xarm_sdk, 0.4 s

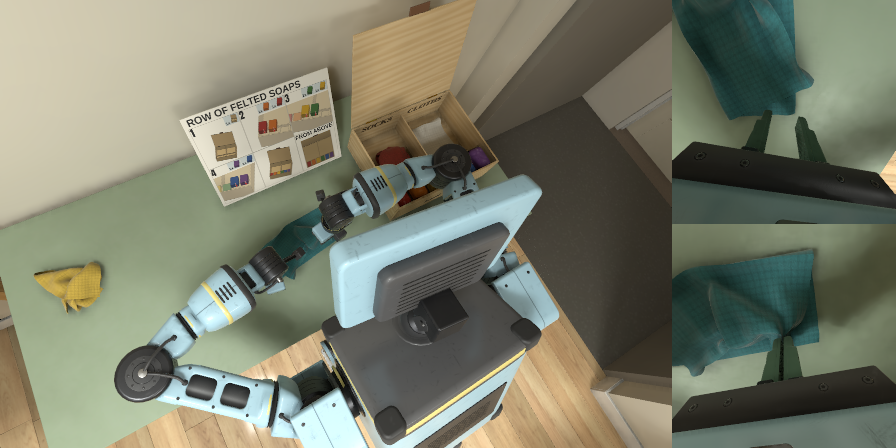R 434 4 855, 0 0 -100, 17 -98 0, 2. L 402 210 857, 6 0 -100, -98 17 -6, 34. Base. Camera 225 214 1868, 22 -23 -95, -48 -87 10
right.set_servo_cartesian([434.4, 4.0, 855.2, 180.0, 0.3, 10.1])
right.set_gripper_position(18)
left.set_servo_cartesian([401.8, 209.8, 857.1, -176.8, 0.5, -99.7])
left.set_gripper_position(262)
base.move(0.0, 0.0, 0.0)

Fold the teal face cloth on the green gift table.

right.set_servo_cartesian([425.1, 1.6, 837.0, 180.0, 0.3, 10.1])
right.set_gripper_position(34)
base.move(0.0, 0.3, 0.0)
